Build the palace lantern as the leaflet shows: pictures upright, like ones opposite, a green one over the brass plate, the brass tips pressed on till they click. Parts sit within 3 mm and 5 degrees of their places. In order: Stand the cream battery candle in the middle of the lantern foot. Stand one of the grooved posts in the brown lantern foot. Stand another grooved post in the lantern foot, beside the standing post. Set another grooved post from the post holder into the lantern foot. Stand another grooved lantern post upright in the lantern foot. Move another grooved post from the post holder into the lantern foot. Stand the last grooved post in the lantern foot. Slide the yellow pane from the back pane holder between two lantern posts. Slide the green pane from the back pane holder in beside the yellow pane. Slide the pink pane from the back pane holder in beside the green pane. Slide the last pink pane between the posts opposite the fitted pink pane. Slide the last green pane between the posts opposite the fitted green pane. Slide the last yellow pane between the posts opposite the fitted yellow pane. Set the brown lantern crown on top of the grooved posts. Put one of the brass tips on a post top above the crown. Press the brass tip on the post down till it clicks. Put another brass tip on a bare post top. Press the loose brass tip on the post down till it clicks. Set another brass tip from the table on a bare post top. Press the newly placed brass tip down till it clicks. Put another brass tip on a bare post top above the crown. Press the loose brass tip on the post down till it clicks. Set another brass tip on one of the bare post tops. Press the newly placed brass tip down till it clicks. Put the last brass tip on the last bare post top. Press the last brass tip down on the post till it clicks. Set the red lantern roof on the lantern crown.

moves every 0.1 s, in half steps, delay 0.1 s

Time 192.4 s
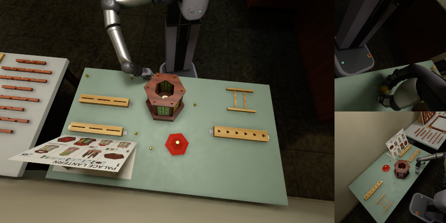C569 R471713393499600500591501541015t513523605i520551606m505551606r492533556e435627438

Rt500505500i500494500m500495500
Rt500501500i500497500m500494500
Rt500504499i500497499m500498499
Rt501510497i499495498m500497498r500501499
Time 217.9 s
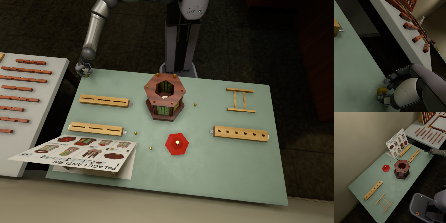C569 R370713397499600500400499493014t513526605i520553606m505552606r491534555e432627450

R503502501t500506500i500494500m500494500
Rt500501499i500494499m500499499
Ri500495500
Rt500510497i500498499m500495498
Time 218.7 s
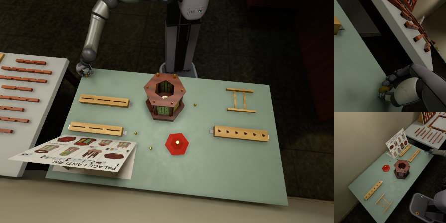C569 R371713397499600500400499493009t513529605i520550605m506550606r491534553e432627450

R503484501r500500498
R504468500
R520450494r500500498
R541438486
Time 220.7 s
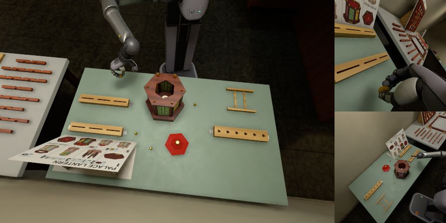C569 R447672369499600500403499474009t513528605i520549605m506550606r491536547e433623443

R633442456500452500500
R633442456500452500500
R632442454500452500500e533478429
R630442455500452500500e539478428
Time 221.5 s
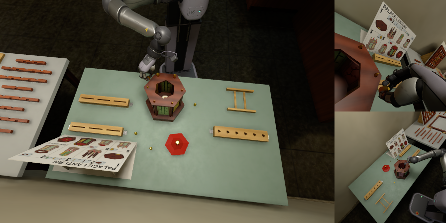C569 R486655355498600499427498432009t513528605i520549605m505550606r491536547e445615420

R631442457500452500500
R631444457500452500500e569474437
R633456456498452501500
R631478457498454501500
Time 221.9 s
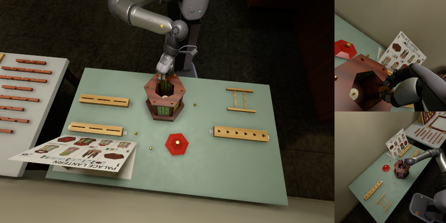C569 R506646348498600499447498415009t513528605i520549605m505550606r491536547e455610410

R610520463497454499500
R582560472497458499500t501513496i499495498m500492496
R547576484499466498500t501515495i499494498m500491495
R523568495499478498500t501516495i498493498
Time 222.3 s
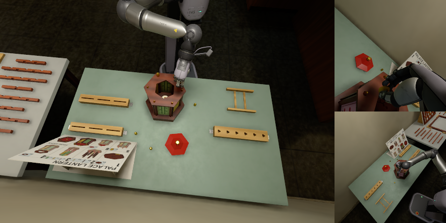C569 R521652343498600498468497405008t513528605i520549605m506549606r491536547e463611405

R510544501500488500500t501514495i498494498m499492496
R504522502t500512496i499495498m499493497
hold
hold
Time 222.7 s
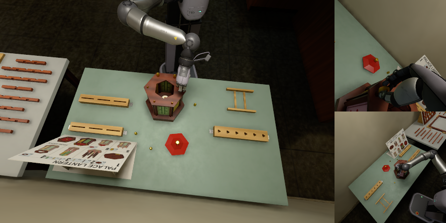C569 R522658343499600498473497404008t513528605i520549605m505549605r491536547e462612404

Ri499495499
hold
hold
R503504505e496512500
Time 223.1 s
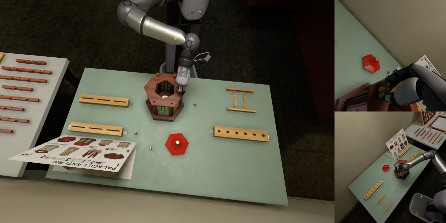C569 R522658342499600498473497404008t513528605i520549605m505550606r491536547e462613404

R503508508e494514502
R500516507e494514502
R500516504
R501512502
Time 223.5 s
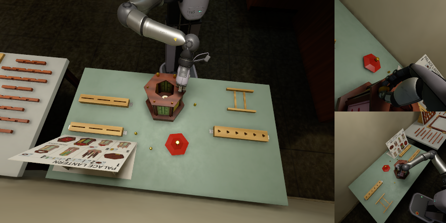C569 R521660343499600498473497404008t513528605i520549605m505550606r491536547e462614404

hold
hold
R501500502
hold
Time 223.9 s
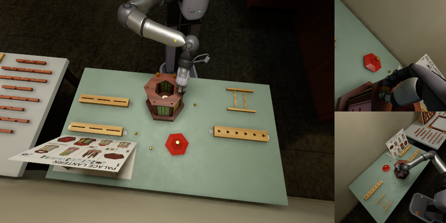C569 R521661343499600498473497404008t513528605i520549605m505550606r491536547e462615404

hold
hold
Rt500509498i499496499m500495498
R502496503t500503499i500499499m500498499
R501486502503500498500t500499500i500501500m500501500
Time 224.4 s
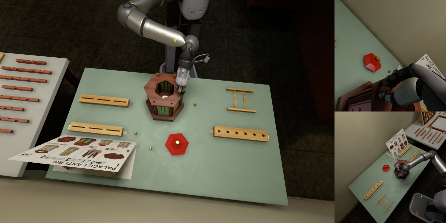C569 R521661343499600498473497404010t513527605i521549605m505550606r491536547e462615404

R503478501505500497500t500498500i500502500m500502500
R503478501t500497500i500504500m500503500
Rt500497500i500504500m500503500
Rr500500501
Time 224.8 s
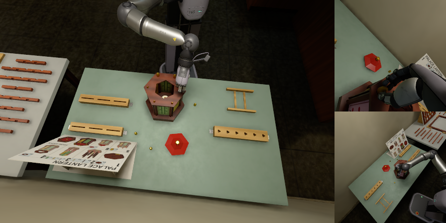C569 R522658343500600500473500404017t513524605i521554605m505553606r491536547e462614405

Rt500499500r500499504
Rr500499504
Rt500501500i499500500r500499505
Rt500507500i499495500m500495500r500499505
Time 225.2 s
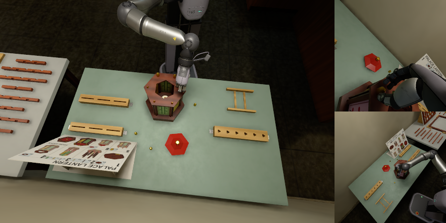C569 R522658343500600500473500404017t513524605i520554605m505554606r491535552e462614405

R501500502501500502500m500494500r500499504
R500500500t499507499i500494499m500494499
Rt499507499i500494500m500494499
Ri500495500m500494499
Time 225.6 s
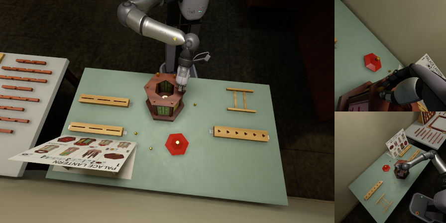C569 R521658343500600500473500404005t513531605i520548605m505548606r491534555e462613404

R501506502t500500499i500495500m500499500
R501514502t500506498i500497499m500496498
R501522502t501509497m500495497r500500499
R502528503i499498499r500500498
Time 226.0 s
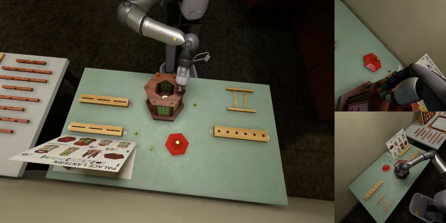C569 R521659343500600500473500404002t513531605i520544605m505547605r491534555e462614404

R502536503
R501540502
R501542502r500500499
R501538502
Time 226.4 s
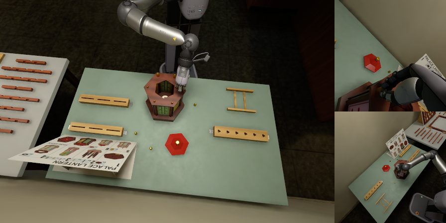C569 R521659343500600498473498404003t513531605i520545605m506548604r491534553e462614404

R503528501
R502518499
R502516499
hold
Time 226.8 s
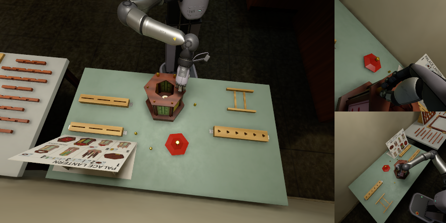C569 R521659343500600499473499404003t513531605i520545605m506548605r491534553e462614404

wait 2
R501506502t500505499i500499500m500498500
R503494501t500499500i500499500m500499500
R506478501503502501500t500498500i500501500m500501500
R515466502500506500500t500497500i500503500m500503500e515490493
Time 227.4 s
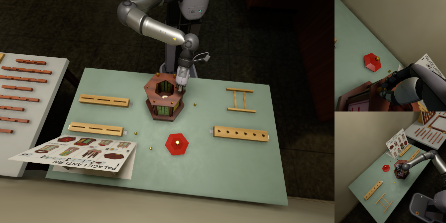C569 R521659343499600500473500404004t513530605i520545606m506548605r491534553e462613404

R549480507500514500500t500496500i500505500m500505500e542496476
R584510513500524500500t500490500i500513500m500511500r500500501
R612548516500530500500t500485500i500518500m500516500r500500502
R621576515500534500500m500512500
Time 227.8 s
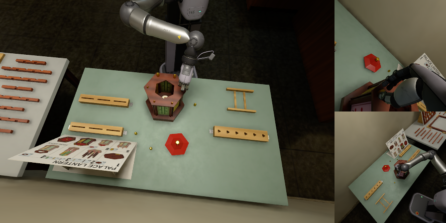C569 R529657344500600501465500406020t513523605i520554606m506556605r491534553e471612399

R606602513498536501500r500500502e617546456
R581622512498536501500
R551638510498536501500
R529646508500536500500
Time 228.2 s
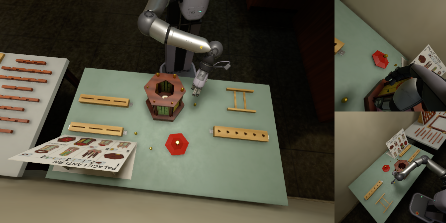C569 R545676346499600501446500416040t512513605i520565605m506565605r491534555e488620393

R512646504500534500500e554578496
R505638504500532500500e550580501
R499616503498526501500e541570505
R500586504497518499500
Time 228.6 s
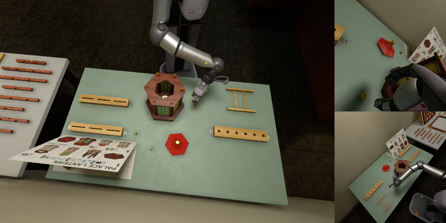C569 R547696346499600501433500426040t512513605i520565605m506565605r491534556e497632393

R499552503497510499500
hold
R501508502500502500500
hold
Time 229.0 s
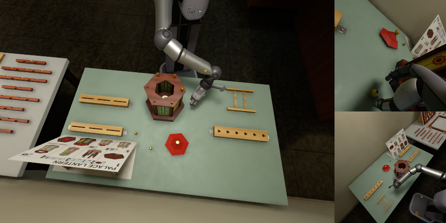C569 R547705346500600500429500430040t512513605i520565605m506565605r491534556e499636394

hold
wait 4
R499498503
hold
hold
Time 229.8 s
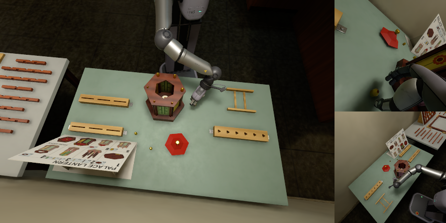C569 R547705346499600500428500430040t512513605i520565605m506565605r491534556e499636393

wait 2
R500508500t500506500i500495500m500495500
R502518499499500498500
R502532499t500506500i500495500m500495500
R503538501t500505500i500494500m500495500
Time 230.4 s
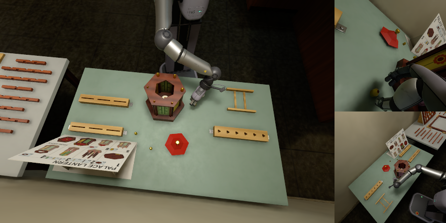C569 R547706346500600500428500430031t513518605i520561605m506561605r491534556e500637394

R501538502t500505500i500494500m500495500
R501532502t500505500i500494500m500495500
R501520502t500505500i500494500m500495500
R501510502t500505500i500494500m500495500
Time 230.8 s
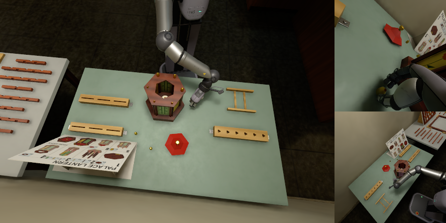C569 R547712346500600500428500430019t513523605i520554606m506555605r491534556e501639394

Rt500505500i500494500m500495500
Rt500506499i500494499m500495500
Rt500502499i500498499m500499500
Rt501507498i499497499m499498499r500500499
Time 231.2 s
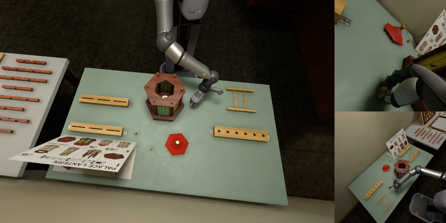C569 R547713346500600500428500430010t512527605i521549606m506551606r491534556e501639394

Rt501513496i498495498m499496498r500500497
Rt502516495i498493498m499494497
hold
R501496502t501514495i499492497m500493497r500500498
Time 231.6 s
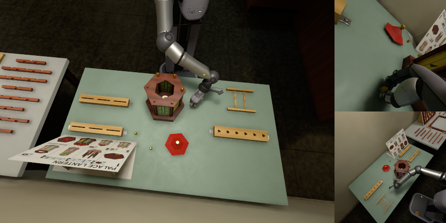C569 R547713346500600500428500430009t513529604i520549606m505550605r491534553e501639394

R501484502r500500498
R501464502r500500498e486486497
R501436502498496501500e480472494
R501410502498492501500r500501498e471458492
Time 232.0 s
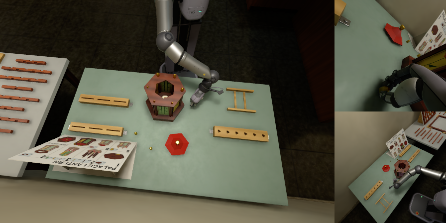C569 R547710346500600500428500430008t512529604i521548605m505550605r491534551e500638394

R501382502498486501500e464440492
R501362502500482500500e462430493
R497350502500480500500r500501498e457422496
R493346504500480500500
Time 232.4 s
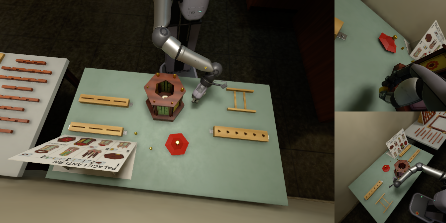C569 R547692346500600499434499425008t512529604i521548605m505550605r491535549e494628393

R479348504498480501500
R464350504498480501500e438428514
R441362504499480503500e426436521
R419374504501480502500e411446531
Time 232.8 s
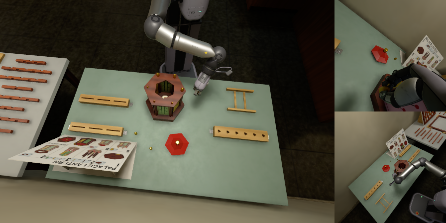C569 R543669346500600499442499418008t512529604i521548605m505550605r491536547e485616394

R396394504499480503500e392460543
R377414505500482500500
R363438504498482501500
R356456504498482501500
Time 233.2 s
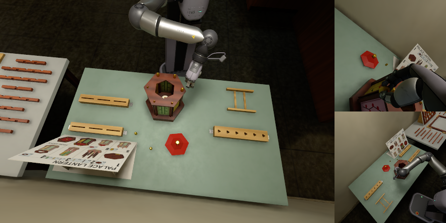C569 R524651346500600498452498412008t512529604i521548605m505550605r491536547e467610402

R351472505498480501500e381512585
R350480506500480500500e388522592
R350482506500480500500
R351490505498480501500
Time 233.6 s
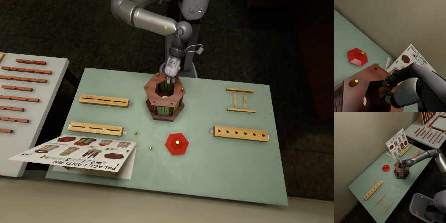C569 R503648347500600498461498408008t512529604i521548605m505550605r491536547e449612416

R366514505498482501500
R386542504498482501500
R424556503
R461558501499490503500
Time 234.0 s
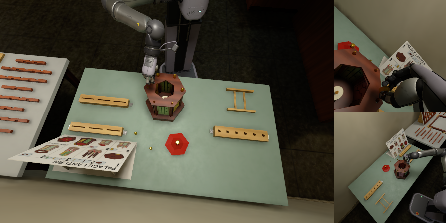C569 R483651347500600497470497405008t512529604i521548605m505550605r491536547e439617429

R487540501
R498522501
hold
hold
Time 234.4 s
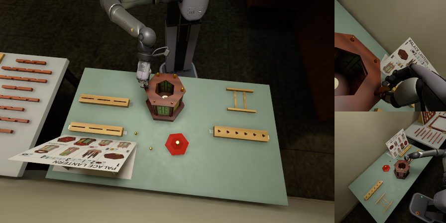C569 R479657347499600497473497404008t512529604i521548605m505550605r491536547e438618431

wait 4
R503498501
hold
hold
R504504500503500498500
R506510498508500497500
R506520498
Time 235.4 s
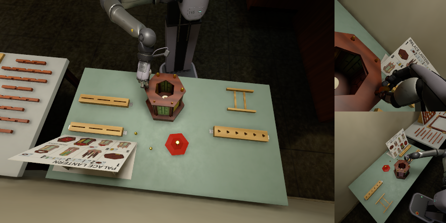C569 R479658347499600498473498404008t512529604i521548605m505550605r491536547e438618430

R504524500
hold
R501510502
hold
